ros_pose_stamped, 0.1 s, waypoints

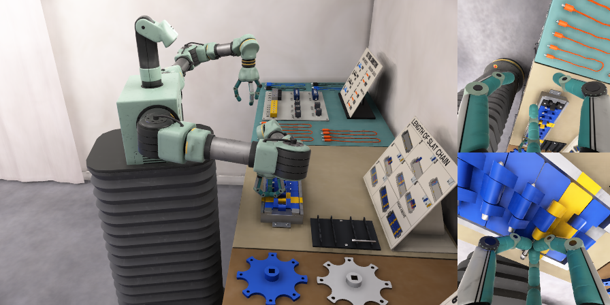R 388 -59 40, 0 0 -100, -21 -98 0, 3, tips 0 -12 132, 6 5 133, -7 5 133. L 388 464 213, 0 0 -100, 83 56 0, 72, tips 0 44 146, 38 -22 147, -38 -22 146. Base. Camera 173 -1205 807, 6 89 -45, 100 -9 -4
right_pose: {position: {x: 0.3875, y: -0.0586, z: 0.0397}, orientation: {x: -0.994, y: 0.107, z: 0.001, w: 0.001}}
right_gripper: {position: 0.0027}
right_thumb: {thumb_x: 0.0000, thumb_y: -0.0120, thumb_z: 0.1325}
right_index: {index_x: 0.0061, index_y: 0.0046, index_z: 0.1330}
right_middle: {middle_x: -0.0069, middle_y: 0.0049, middle_z: 0.1326}
left_pose: {position: {x: 0.3879, y: 0.4640, z: 0.2134}, orientation: {x: -0.467, y: -0.884, z: 0.001, w: 0.002}}
left_gripper: {position: 0.0721}
left_thumb: {thumb_x: 0.0000, thumb_y: 0.0439, thumb_z: 0.1461}
left_index: {index_x: 0.0385, index_y: -0.0224, index_z: 0.1468}
left_middle: {middle_x: -0.0378, middle_y: -0.0219, middle_z: 0.1462}
base: {forward: 0.0000, left: 0.0000, turn_left: 0.000}

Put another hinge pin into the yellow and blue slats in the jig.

right_pose: {position: {x: 0.3872, y: -0.0579, z: 0.0386}, orientation: {x: -0.994, y: 0.112, z: 0.001, w: -0.001}}
right_gripper: {position: 0.0002}
right_thumb: {thumb_x: 0.0000, thumb_y: -0.0082, thumb_z: 0.1308}
right_index: {index_x: 0.0018, index_y: 0.0011, index_z: 0.1294}
right_middle: {middle_x: -0.0028, middle_y: 0.0013, middle_z: 0.1291}
left_pose: {position: {x: 0.3881, y: 0.4644, z: 0.2131}, orientation: {x: -0.467, y: -0.884, z: 0.003, w: 0.001}}
left_gripper: {position: 0.0725}
left_thumb: {thumb_x: 0.0000, thumb_y: 0.0441, thumb_z: 0.1462}
left_index: {index_x: 0.0382, index_y: -0.0224, index_z: 0.1468}
left_middle: {middle_x: -0.0373, middle_y: -0.0216, middle_z: 0.1462}
base: {forward: 0.0001, left: -0.0003, turn_left: 0.001}
